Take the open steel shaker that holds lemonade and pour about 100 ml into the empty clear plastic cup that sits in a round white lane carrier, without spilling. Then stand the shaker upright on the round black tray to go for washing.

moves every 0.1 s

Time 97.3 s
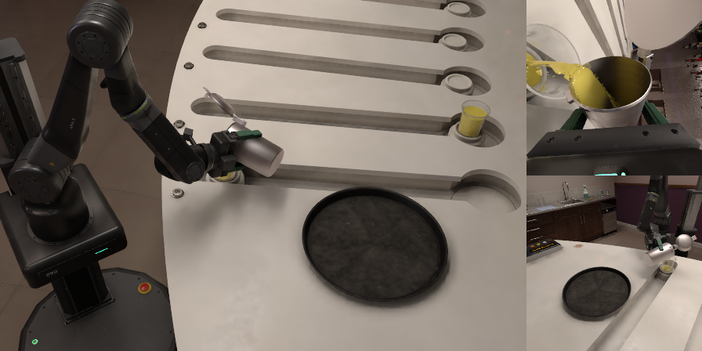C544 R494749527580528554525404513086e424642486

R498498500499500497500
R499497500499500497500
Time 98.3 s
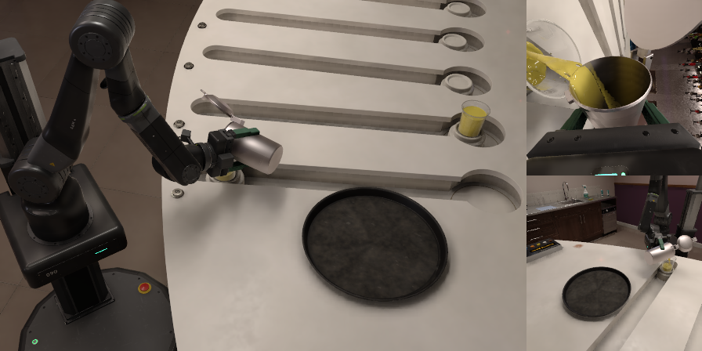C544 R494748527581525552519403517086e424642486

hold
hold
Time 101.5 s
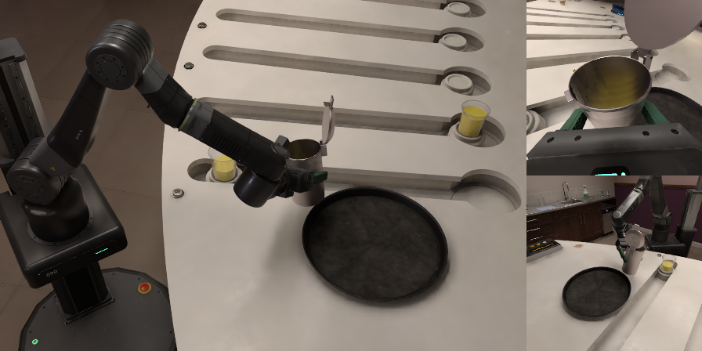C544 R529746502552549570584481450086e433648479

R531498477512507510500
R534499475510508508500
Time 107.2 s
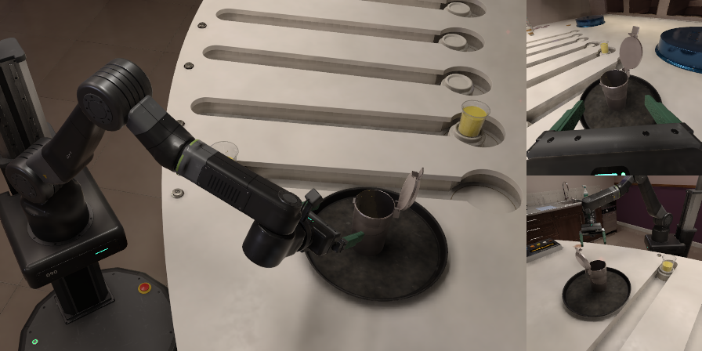C544 R540730450564546562570500428110e434655457

done
